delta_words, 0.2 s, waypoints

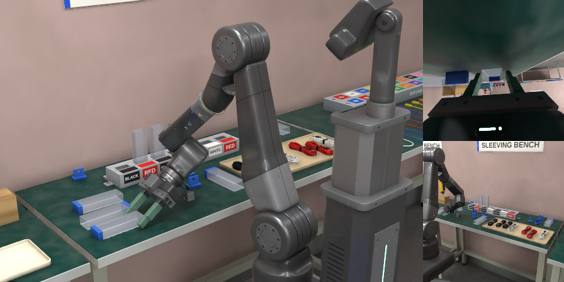R -201 722 1368, -63 58 -51, 63 0 -77, 55. Base. Camera 739, 0 35 94, 100 1 0

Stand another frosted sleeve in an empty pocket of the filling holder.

R right 0 close 18
